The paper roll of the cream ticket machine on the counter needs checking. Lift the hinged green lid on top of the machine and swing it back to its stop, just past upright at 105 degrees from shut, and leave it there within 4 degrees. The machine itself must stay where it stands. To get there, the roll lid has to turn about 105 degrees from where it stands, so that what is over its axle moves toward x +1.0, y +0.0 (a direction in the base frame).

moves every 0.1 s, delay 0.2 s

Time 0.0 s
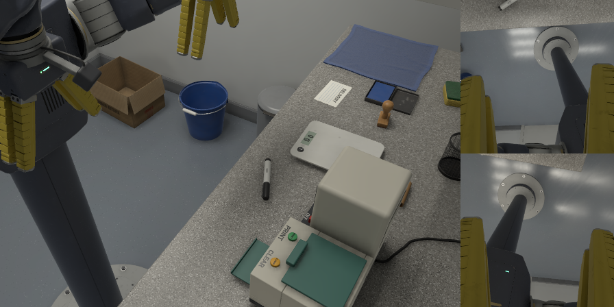C544 R432606373500600500452500412110e397576299 L488603438500600500452500412110e523578508

hold
L502503495499500499500
L504509488498500497494
L508515479497501495500
L511520471496501493490
L513524466495501492500
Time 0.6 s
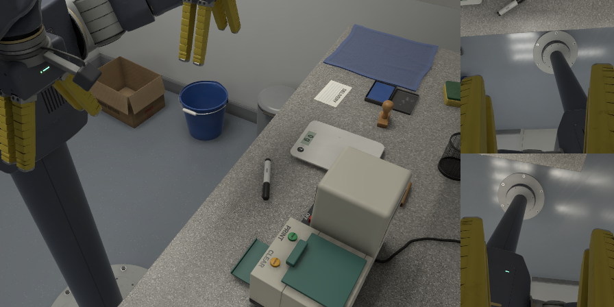C544 R432606373500600500453500412110e397576299 L489605434503600498452500412106e523579507

L515526463495502491495
L516528461494502490500
L515528461493502490495e507517474
L515529461494502490500e506519475
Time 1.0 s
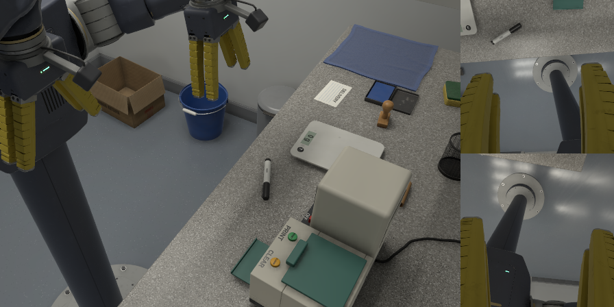C544 R432606373500600500453500412110e397576299 L495616419515599491450500413095e526583497

L517529462494501490495e505518476
L517529462493501490500
L517529463493502490500
L518529463494502490500
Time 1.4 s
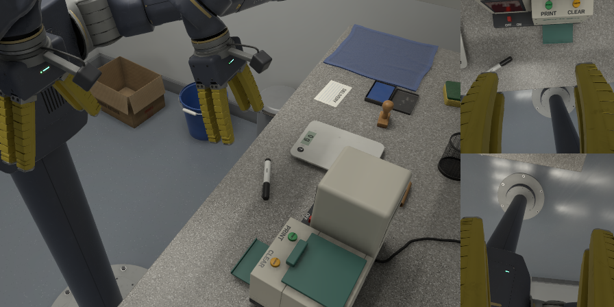C544 R432606373500600500453500412110e397576299 L502628402529594483448500414086e528590486

L518530464494502490500
L518531465493502490500
L520532466493501490500e500514484
L520530470494501491500e499503487
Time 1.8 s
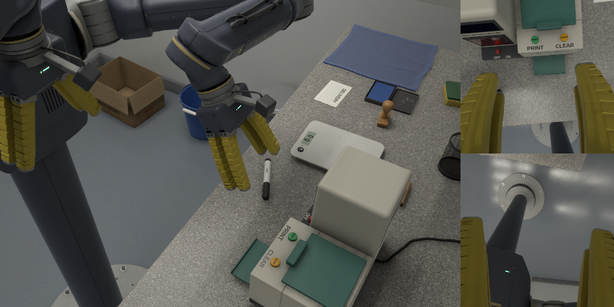C544 R432606373500600500453500412110e397576299 L510642386541587474446500416085e529598476

L519527475495502492500e498497490
L515522482495502493500e499500493
L512517489496501495500e500502496
L507510494e500500498
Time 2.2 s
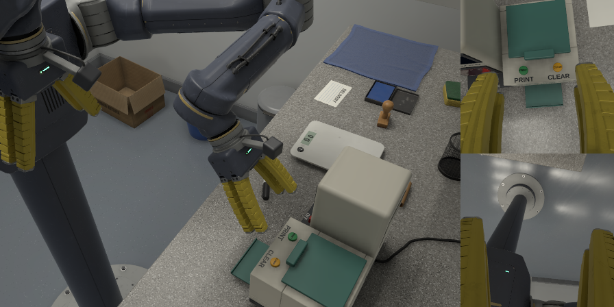C544 R432606373500600500453500412110e397576299 L518654374551579467444500417085e529600470

L504503498499500499500
L501500500
hold
L500500500500500500496
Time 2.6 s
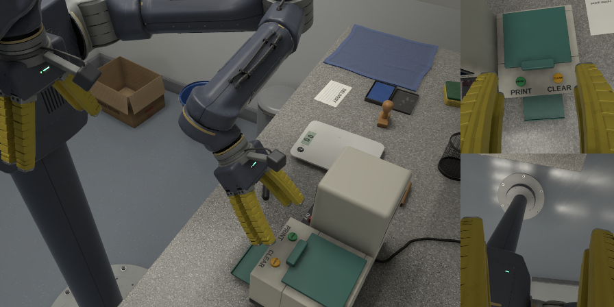C544 R432606373500600500453500412110e397576299 L520658372553577464444500417085e529601468

L504505497
L510514493500500500492
L515522490
L519526488e500512494
L518525489e499507493
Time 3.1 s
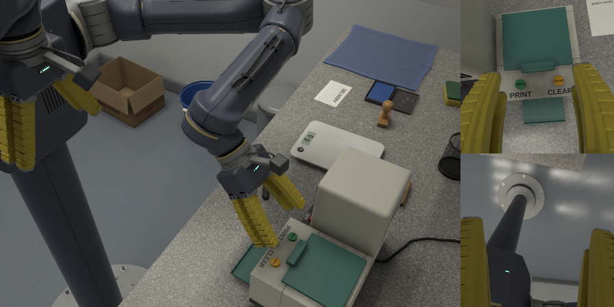C544 R432606373500600500453500412110e397576299 L522661370553577464444500417078e529603468

L513518491
L508511495
L505507497500500500497
L502503498500500500497
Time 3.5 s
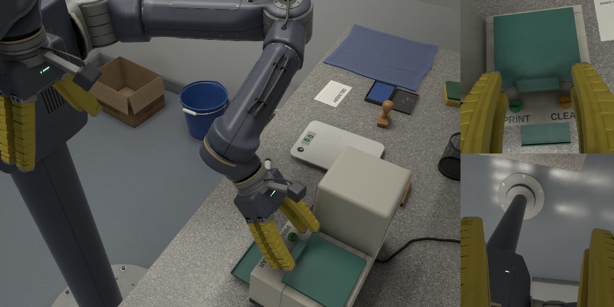C544 R432606373500600500453500412110e397576299 L529671365553577464444500417078e529607465

L500501499
L500500500499500500473
hold
L500500500500500500500
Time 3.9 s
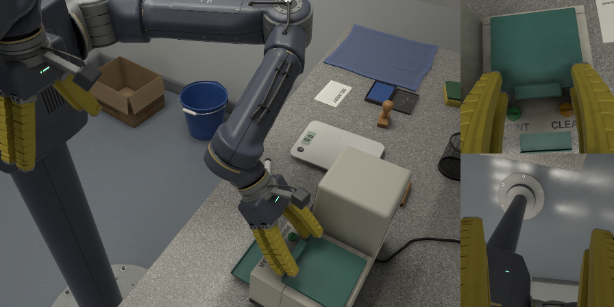C544 R432606373500600500453500412110e397576299 L531673365553577464444500417076e529609464

hold
hold
L500500499500500500492
hold
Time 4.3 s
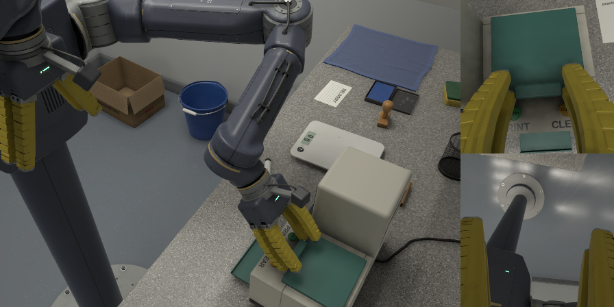C544 R432606373500600500453500412110e397576299 L531672365553577464444500417058e529609465

hold
L501496499
L501491499
L502484498
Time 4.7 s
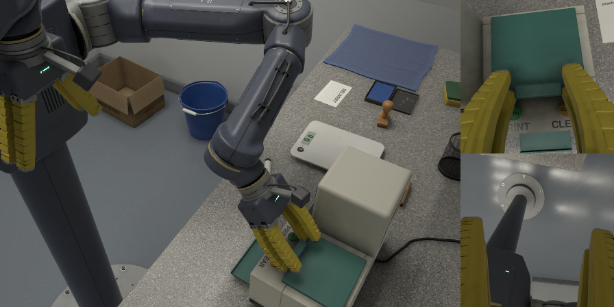C544 R432606373500600500453500412110e397576299 L531672365553577464444500417057e529609465

L504479497
L507473495
L510470493
L514470490
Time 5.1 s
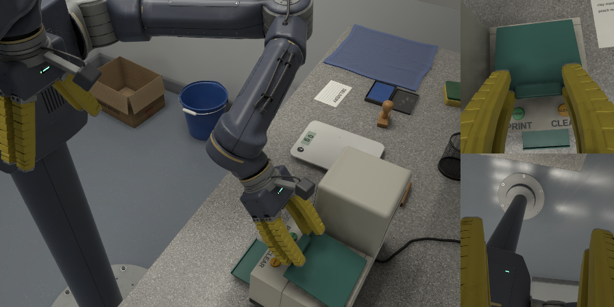C544 R432606373500600500453500412110e397576299 L532665364553577464444500417058e528605465

L517471488
L520473486
L523476484
L524480483
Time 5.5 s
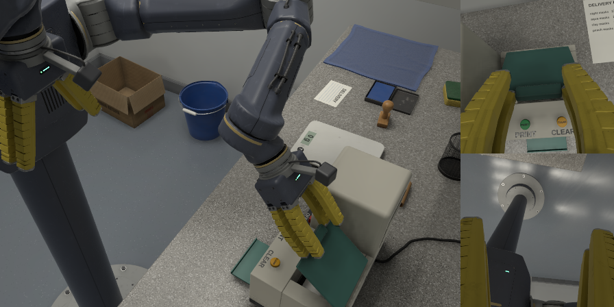C544 R432606373500600500453500412110e397576299 L538652359553577464444500417058e527598464

L526484482
L528489481e497503485
L528492480e497507483
L527497481
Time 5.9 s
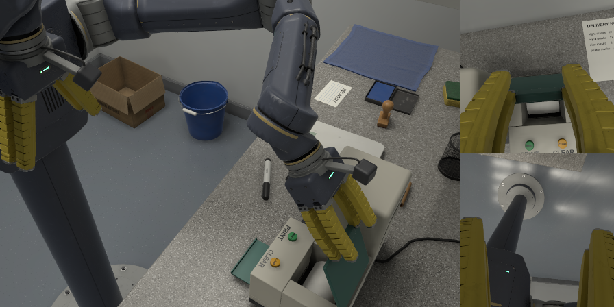C544 R432606373500600500453500412110e397576299 L549644352553577464444500417058e526594460

L525501482
L521503485
L516505488
L511505491
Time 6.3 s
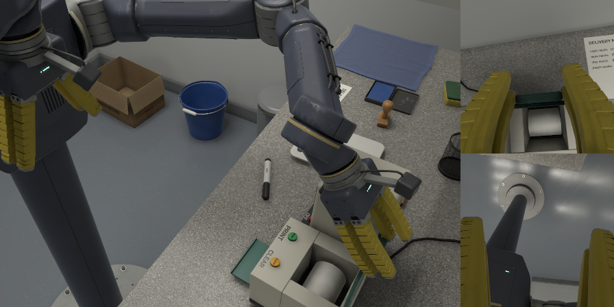C544 R432606373500600500453500412110e397576299 L561644344553577464444500417058e524597452

L507504494
L504503497
hold
hold
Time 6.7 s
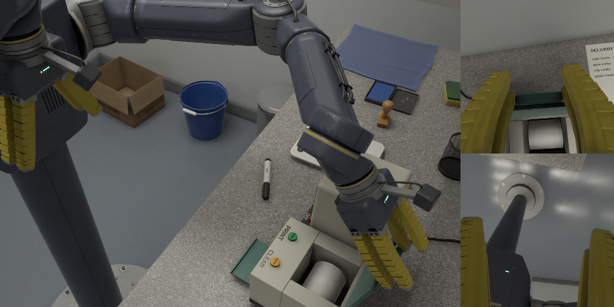C544 R432606373500600500453500412110e397576299 L566645341553577464444500417057e523599448

L499501499500500500514
hold
hold
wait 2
L500500501
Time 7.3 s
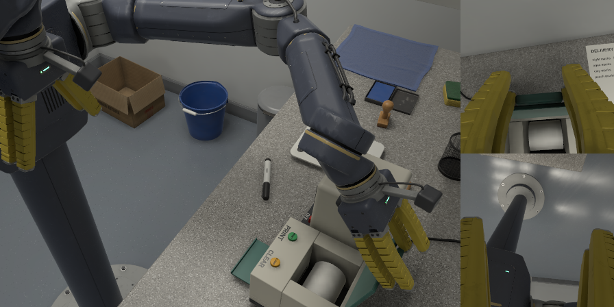C544 R432606373500600500453500412110e397576299 L566645341553577464444500417060e523599447

L501499501500500500508
L502494499
L503488498500500500510
L498477501
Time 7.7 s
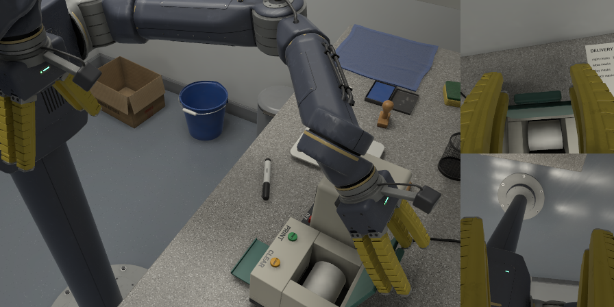C544 R432606373500600500453500412110e397576299 L566645341553577464444500417080e523600447

L492469505500500500511
L487462509
L484462511
L485468510
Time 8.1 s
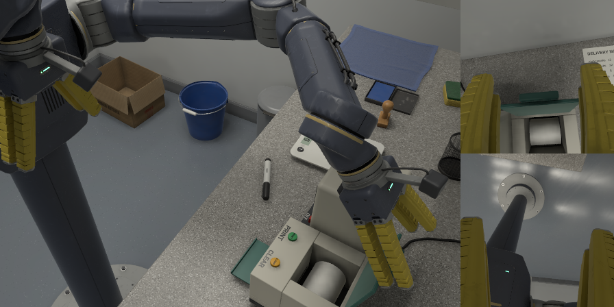C544 R432606373500600500453500412110e397576299 L565636341553577464444500417098e522594448

L488476508
L492485506
L495491503e500497503
L498496501
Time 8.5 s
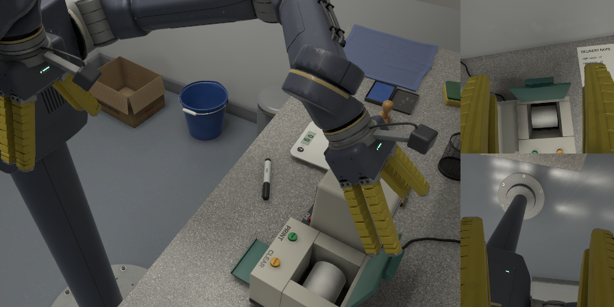C544 R432606373500600500453500412110e397576299 L559622346553577464444500417100e521584453

hold
L500500500
hold
hold
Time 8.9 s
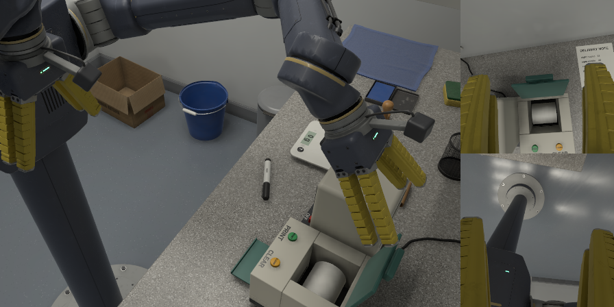C544 R432606373500600500453500412110e397576299 L557619346553577464444500417100e521583453

hold
hold
hold
hold
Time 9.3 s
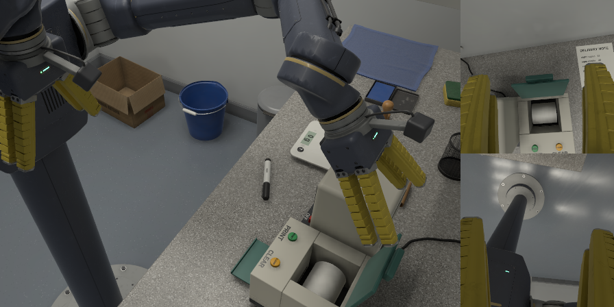C544 R432606373500600500453500412110e397576299 L557619347553577464444500417100e521583453

hold
hold
hold
hold
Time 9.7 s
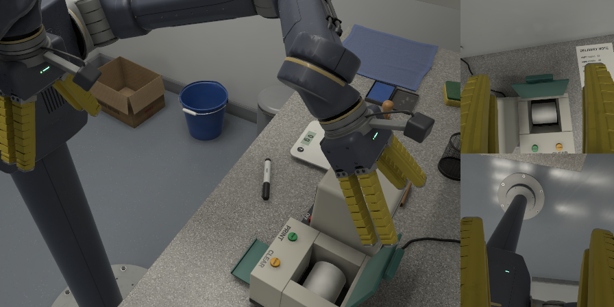C544 R432606373500600500453500412110e397576299 L557620347553577464444500417100e521583453

done
